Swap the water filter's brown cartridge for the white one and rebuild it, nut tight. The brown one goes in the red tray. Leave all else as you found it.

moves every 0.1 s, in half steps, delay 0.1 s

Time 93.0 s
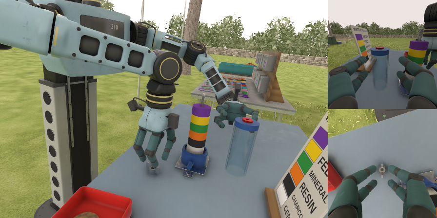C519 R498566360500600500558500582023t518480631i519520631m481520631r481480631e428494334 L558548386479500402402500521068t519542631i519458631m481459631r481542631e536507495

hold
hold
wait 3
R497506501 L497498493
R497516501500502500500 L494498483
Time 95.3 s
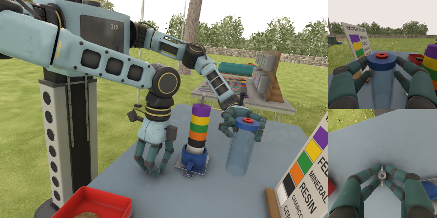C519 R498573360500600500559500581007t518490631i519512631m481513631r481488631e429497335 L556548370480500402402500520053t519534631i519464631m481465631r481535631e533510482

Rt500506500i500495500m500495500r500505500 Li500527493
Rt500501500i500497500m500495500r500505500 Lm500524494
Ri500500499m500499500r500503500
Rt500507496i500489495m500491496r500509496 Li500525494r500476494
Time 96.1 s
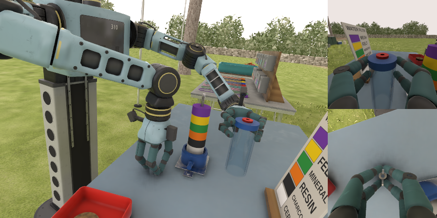C519 R498573360500600500559500581000t518494631i519509631m481508631r481493631e429497335 L556548370480500402402500520051t519533630i519466631m481466631r481534631e533510482

R497488501 L499486502
R497474501 L499470502
R499452502 L498442503
R497430505500496500500 L496416502500500500500
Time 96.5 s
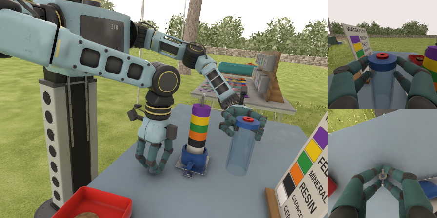C519 R498571360500600500559500581000t518495631i519509631m481508631r481493631e428496334 L556545370480500402402500520051t519533630i519466631m481466631r481534631e534508484

R494414510500486500500 L498398503
R490408517500474500500 L497390501
R487412522500464500500 L497386501500500500500
R486418524500458500500 L497386501
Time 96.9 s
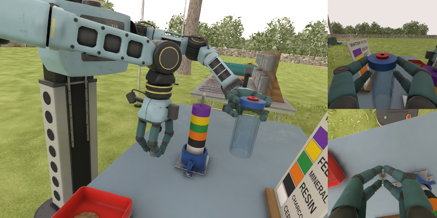C519 R497557362500600500551500586000t518495631i519509631m481508631r481493631e426491334 L556529370480500402402500520051t519533630i519466631m481466631r481534631e536497489

R485422526500456500500 L497386501
R485424526500454500500e498464503 L496388502
R485424528500456500500e500466504 L493390503
R485424528500454500500 L486394503
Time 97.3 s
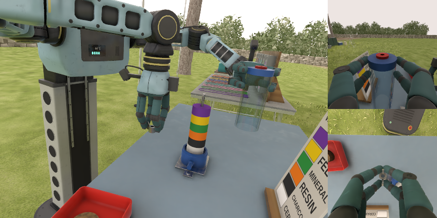C519 R495544366501600500527500596000t518495631i519509631m481508631r481493631e425485334 L555510370480500402402500520051t519533630i519466631m481466631r481534631e536486492

R484424527499456502500 L470410508
R485428526500456500500 L452430511
R487440522500466500500 L439456512
R490456517500474500500 L435474515
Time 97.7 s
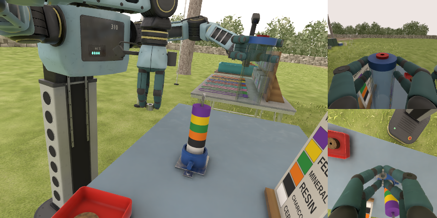C519 R492531370501600500501500600000t518495631i519509631m481508631r481493631e425481334 L550495371480500402402500520051t519533630i519466631m481466631r481534631e535479497

L433488514
R498490503 L433496514
R499496502500498500500 L433498514
L435500515
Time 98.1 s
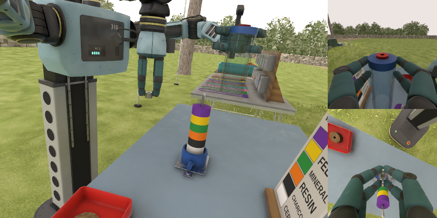C519 R492527372500600500493500600000t518495631i519509631m481508631r481493631e425480335 L539493373481500402402500519051t519533630i519466631m481466631r481534631e535480502

L436502513
L441510513
L454524510
L470538508
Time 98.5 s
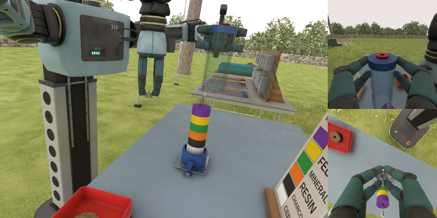C519 R492527372501600500492500600000t518495631i519509631m481508631r481493631e425480335 L529494375480500402402500520051t519533630i519466631m481466631r481534631e536486506

L484544504
L492540502
L496526502
L497512501
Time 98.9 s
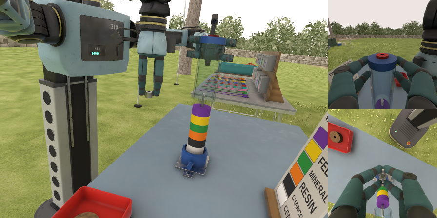C519 R492527372501600500492500600000t518495631i519509631m481508631r481493631e425480335 L527501376480500402402500520051t519533630i519466631m481466631r481534631e536492506

hold
hold
hold
hold
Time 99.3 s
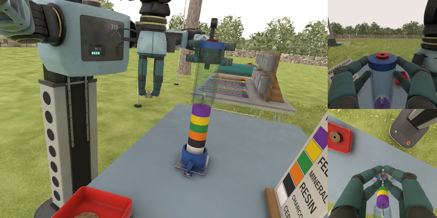C519 R492527372501600500492500600000t518495631i519509631m481508631r481493631e425480335 L527502376480500402402500520051t519533630i519466631m481466631r481534631e536493506

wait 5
L498500503
L498504503
L498510503
L496512502
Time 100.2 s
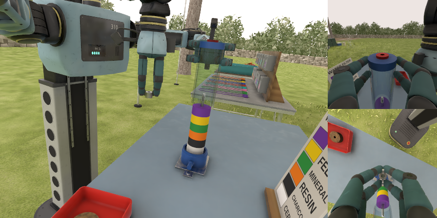C519 R492527372501600500492500600000t518495631i519509631m481508631r481493631e425480335 L527503376480500402402500520051t519533630i519466631m481466631r481534631e536493506

L497514501
L497512501
L499512502t500486498i500525493
L499512502
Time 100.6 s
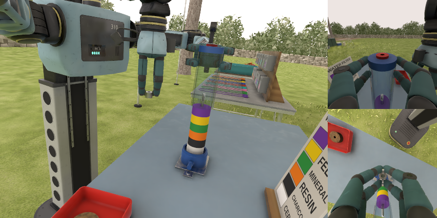C519 R492527372501600500492500600000t518495631i519509631m481508631r481493631e425480335 L527505376480500402402500520051t519533630i519466631m481466631r481534631e536495506

L499514502
L497512501
L497512501
L497514501
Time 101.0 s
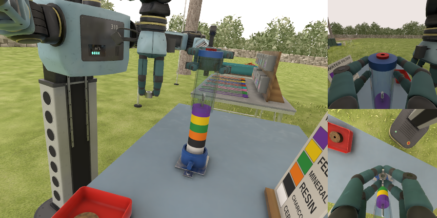C519 R492527372501600500492500600000t518495631i519509631m481508631r481493631e425480335 L527508376480500402402500520051t519534631i519467631m481466631r481534631e536497506

L497514501
L497514501
Rt500515493m500477486 L498512503
L498514503
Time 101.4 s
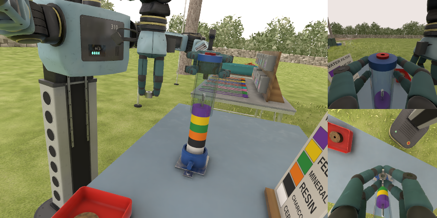C519 R492527372501600500492500600000t518495631i519509631m481508631r481493631e425480335 L527510376480500402402500520051t519534631i519467631m481466631r481534631e536498505

L498512503
L497512501
L497512501
L497514501
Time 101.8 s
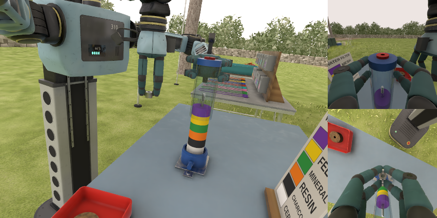C519 R492527372501600500492500600000t518495631i519509631m481507631r481493631e425480335 L527513376480500402402500520051t519534631i519467631m481466631r481534631e536500505

L497514501
L497512501
L497512501
L499512502
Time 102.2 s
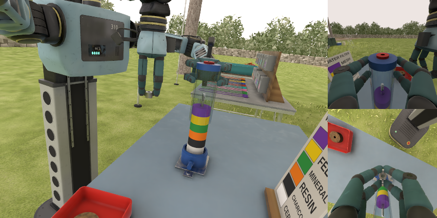C519 R492527372501600500492500600000t518495631i519509631m481507631r481493631e425480335 L527515376480500402402500520051t519534631i519467631m481466631r481534631e536502505

L499514502
L499514502
L497514501
L497512501
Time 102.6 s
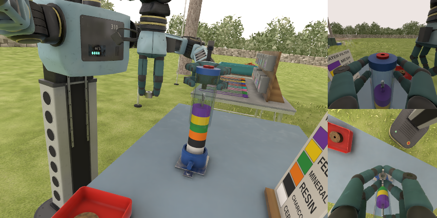C519 R492527372501600500492500600000t518495631i519509631m481507631r481493631e425480335 L527518376480500402402500520051t519534631i519467631m481466631r481534631e536503505

L497512501
L496512502
L496514502
L499514502
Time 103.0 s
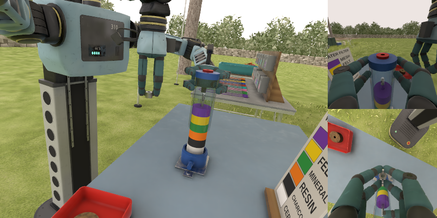C519 R492527372501600500492500600000t518495631i519509631m481507631r481493631e425480335 L527520376480500402402500520051t519534631i519467631m481466631r481534631e536505505

L499514502
L499512502
L497512501
L497512501
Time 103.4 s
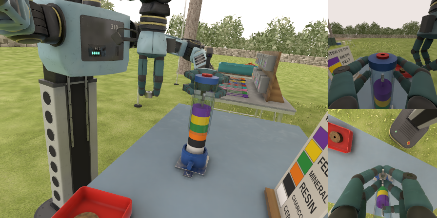C519 R492527372501600500492500600000t518495631i519509631m481507631r481493631e425480335 L527523376480500402402500520051t519534631i519467631m481466631r481534631e536506505

L497514501
L499514502
L499512502
L498512503
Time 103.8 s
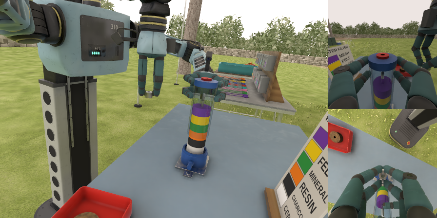C519 R492527372501600500492500600000t518495631i519509631m481507631r481493631e425480335 L527526376480500402402500520051t519534631i519467631m481466631r481534631e535507504

L496512502
L496514502
L497514501
L497514501
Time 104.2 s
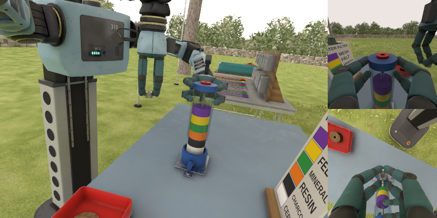C519 R492527372501600500492500600000t518495631i519509631m481507631r481493631e425480335 L527528376480500402402500520051t519534631i519467631m481466631r481534631e535509504

L497512501
L497512501
L499512502
L499514502e501496494
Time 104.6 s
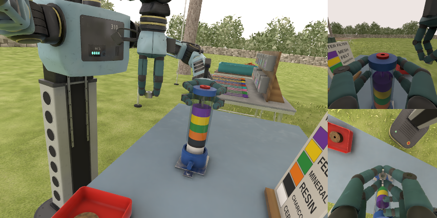C519 R492527372501600500492500600000t518495631i519509631m481507631r481493631e425480335 L527530376480500402402500520051t519534631i519467631m481466631r481534631e535510504

L498514503e501498494
L497512501
L497510501
hold
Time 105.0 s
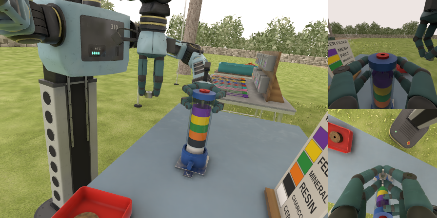C519 R492527372501600500492500600000t518495631i519509631m481507631r481493631e425480335 L527533376480500402402500520051t519534631i519467631m481466631r481534631e535510503

hold
hold
hold
hold
hold
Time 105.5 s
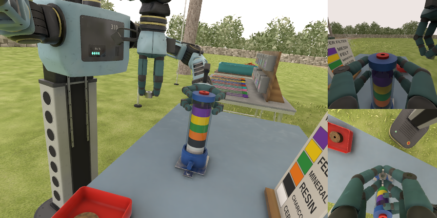C519 R492527372501600500492500600000t518495631i519509631m481507631r481493631e425480335 L527534376480500402402500520051t519534631i519467631m481466631r481534631e535511503

hold
L499500502
L499504502
L499508502
L499510502
L499512502
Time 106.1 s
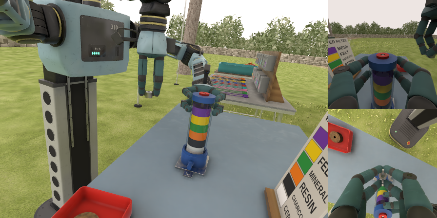C519 R492527372501600500492500600000t518495631i519509631m481507631r481493631e425480335 L527535376480500402402500520051t519534631i519467631m481466631r481534631e535511503

L497512501
L497514501
L497510501
hold
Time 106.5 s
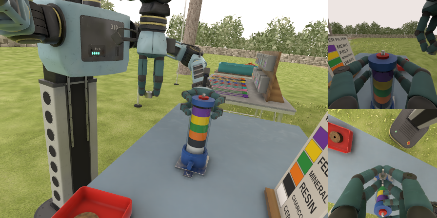C519 R492527372501600500492500600000t518495631i519509631m481507631r481493631e425480335 L527537376480500402402500520051t519534631i519467631m481466631r481534631e534512502

L498502503
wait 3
Lt500493500i500512498m500513498r500487498
Lt500499500i500499500m500499500r500499500
Lt500502500i500498500m500498500r500502500
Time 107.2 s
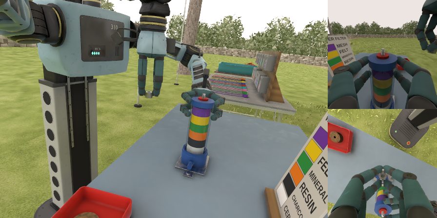C519 R492527372501600500492500600000t518495631i519509631m481507631r481493631e425480335 L527538376480500402402500520052t519535631i519467631m481466631r481534631e534512502

L497500501t500504500i500496500m500496500r500504500
Lt500507500i500493500m500493500r500507500
Lt500507500i500493500m500493500r500507500
Lt500504500i500495500m500495500r500505500
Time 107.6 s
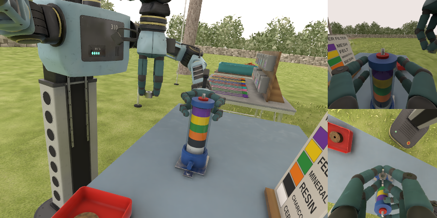C519 R492527372501600500492500600000t518495631i519509631m481507631r481493631e425480335 L527538376480500402402500520065t519541631i519460631m481460631r481540631e534513502

Lt500501500m500498500r500502500
R502496501 L500498507
R511492502 L502498520
R526484504 L505498543
R545474506 L510500569
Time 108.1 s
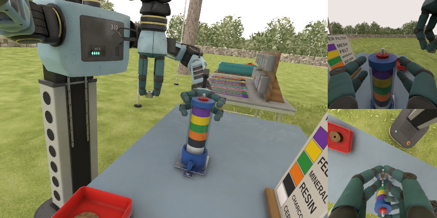C519 R493526372501600500492500600000t518495631i519509631m481507631r481493631e426479336 L527538378480500402402500520068t519542631i519458631m481458631r481542631e534512505

R563464508 L513500587t500512500i500488500m500488500r500512500
R574460509 L517498601t500523500i500476500m500476500r500524500
R578458510 L518498602
R578460510 L518498602
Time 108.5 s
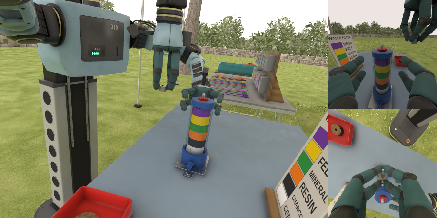C519 R504521373500600500492500600000t518495631i519509631m481507631r481493631e437476341 L530538392481500402402500519097t519558632i519444632m481444632r481556632e532507518

R579466508 L515498588t500504499
R582476507 L510498569
R578494507 L505498543t500501500
R569512506 L501500522
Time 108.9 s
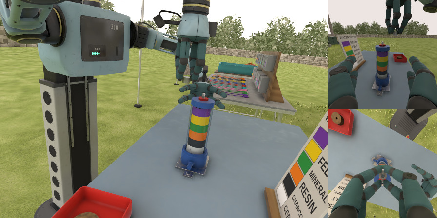C519 R518515374500600500492500600000t518495631i519509631m481507631r481493631e448474350 L533538406480500402402500520112t519565631i519434631m481434631r481566631e529504528

R552526503
R529530501
R512526500
hold
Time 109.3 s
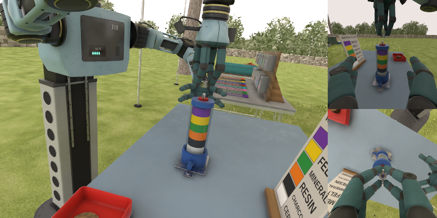C519 R526519375500600500492500600000t518495631i519509631m481507631r481493631e453477354 L533538408480500402402500520112t519566631i519434631m481434631r481566631e529503529

hold
hold
hold
hold
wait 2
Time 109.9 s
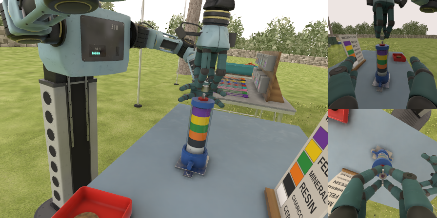C519 R527521375500600500492500600000t518495631i519509631m481507631r481493631e453477354 L533538408480500402402500520112t519566631i519434631m481434631r481566631e529503529

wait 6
R497498498 L497498498
hold
hold
hold
R496500500
R496502500
R497504498
R497506498
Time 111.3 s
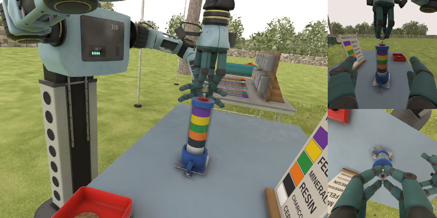C519 R526521375501600500492500600000t518495631i519509631m481507631r481493631e453477354 L533538408480500402402500520112t519566631i519434631m481434631r481566631e529503529

R497508498
R497510498
R497510498
R497510498
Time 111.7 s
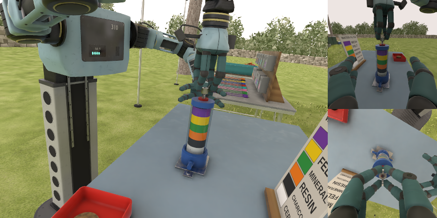C519 R526522374500600500492500600000t518495631i519509631m481507631r481493631e453478354 L533538408480500402402500520112t519566631i519434631m481434631r481566631e529503529

hold
R497504501
hold
hold
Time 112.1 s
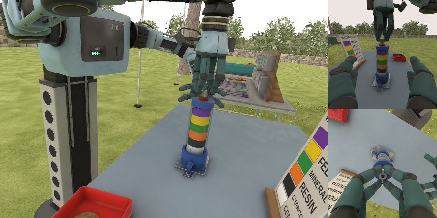C519 R526524374500600500492500600000t518495631i519509631m481507631r481493631e453478353 L533538408480500402402500520112t519566631i519434631m481434631r481566631e529503529

R498498499500500500500
hold
hold
Rt500511494i500482491m500482490r500516491
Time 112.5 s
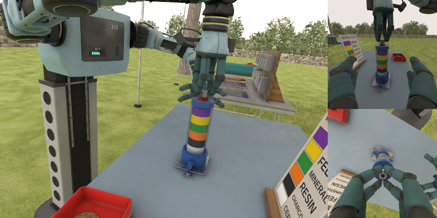C519 R526524374500600500492500600000t518495631i519509631m481507631r481493631e453478354 L533538408480500402402500520112t519566631i519434631m481434631r481566631e529503529

Rt500504498i500494497m500494497r500506497
Rt500499500i500501500m500501500r500499500
Rt500497500i500503500m500503500r500497500
Rt500495500i500505500m500505500r500495500
Rt500486500i500512500m500512500r500487500
R496500500t500488500i500510500m500510500r500490500
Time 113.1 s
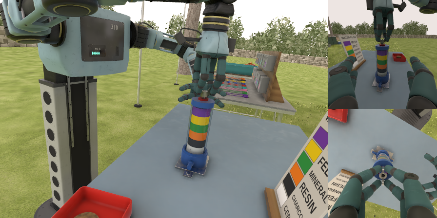C519 R527524374500600500492500600010t518488631i519515631m481513631r481488631e453478354 L533538408480500402402500520112t519566631i519434631m481434631r481566631e529503529

Rt500492500i500505500m500506500r500493500
hold
hold
R497498501i500499500
R497488501
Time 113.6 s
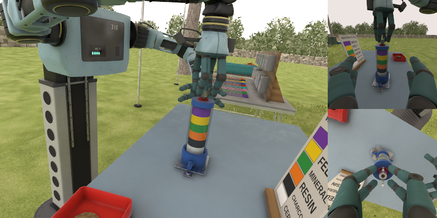C519 R526524374500600500492500600023t518480631i519520631m481519631r481481631e453478353 L533538408480500402402500520112t519566631i519434631m481434631r481566631e529503529

R498478499
R506466501
R515464502
R523470504
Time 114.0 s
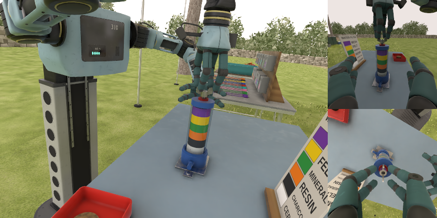C519 R528519374500600500492500600023t518480631i519519631m481519631r481481631e454476356 L533538408480500402402500520112t519566631i519434631m481434631r481566631e529503529

R525482505
R517492503500500500500
R508496502
hold
